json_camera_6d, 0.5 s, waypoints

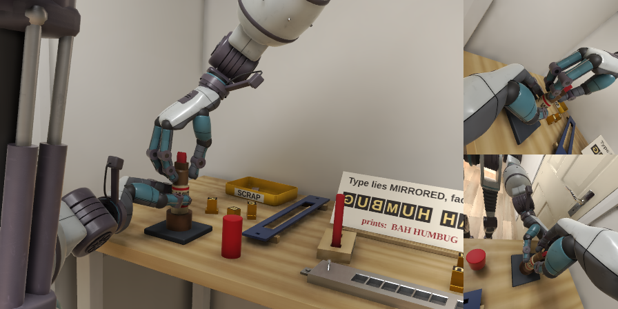R -99 32 998, -5 98 20, -90 4 -43, 23, tips 21 34 153, 33 79 154, 8 78 154. L -111 84 1006, 82 10 57, 55 19 -81, 27, tips 21 -33 153, 29 -80 155, 6 -80 154. Base. Camera 366, 5 -98 -20
{"right": {"position": [-0.099, 0.032, 0.998], "rotation": [0.432, 0.198, -0.880, -0.901, 0.044, -0.433], "gripper": 0.023, "thumb": [0.021, 0.034, 0.153], "index": [0.033, 0.079, 0.154], "middle": [0.008, 0.078, 0.154]}, "left": {"position": [-0.111, 0.084, 1.006], "rotation": [0.185, -0.978, -0.100, 0.548, 0.187, -0.815], "gripper": 0.027, "thumb": [0.021, -0.033, 0.153], "index": [0.029, -0.080, 0.155], "middle": [0.006, -0.080, 0.154]}, "base": [0.000, 0.000, 0.000]}

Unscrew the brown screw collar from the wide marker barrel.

{"right": {"position": [-0.099, 0.031, 0.998], "rotation": [0.434, 0.197, -0.879, -0.900, 0.048, -0.434], "gripper": 0.041, "thumb": [0.022, 0.027, 0.153], "index": [0.034, 0.088, 0.155], "middle": [0.009, 0.089, 0.154]}, "left": {"position": [-0.112, 0.084, 1.006], "rotation": [0.182, -0.978, -0.101, 0.548, 0.186, -0.816], "gripper": 0.012, "thumb": [0.025, -0.064, 0.142], "index": [0.029, -0.058, 0.148], "middle": [0.006, -0.070, 0.151]}, "base": [0.000, 0.000, 0.000]}
